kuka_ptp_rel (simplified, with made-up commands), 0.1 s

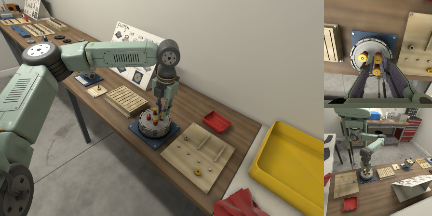R joints -63 101 82 101 78 96 -53, 715 96 106, 0 0 -100, 24 -97 0, 20. Torso joints 618. Base. Camera 378 -246 547, 52 54 -66, 76 -64 8

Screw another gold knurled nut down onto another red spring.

PTP_REL {A1 -0.02, A2 -0.60, A3 -0.50, A4 0.11, A5 0.40, A6 0.42, A7 10.72}
GRIP(15.9)
